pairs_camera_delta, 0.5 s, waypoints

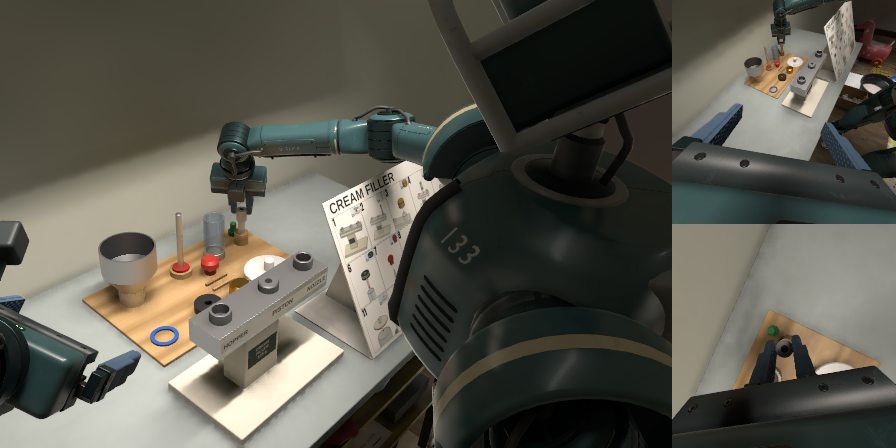R -208 -36 1293, -7 58 81, 100 8 3, 23. L -243 101 532, 2 5 100, 91 41 -4, 110. Base. Camera 761, 10 -85 -52

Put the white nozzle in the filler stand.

R: position x=+2 y=-19 z=-12 rotation rx=+0.0 ry=-0.1 rz=+0.0 grip=-3 | base forward=+0 left=+0 turn_left=+0.0
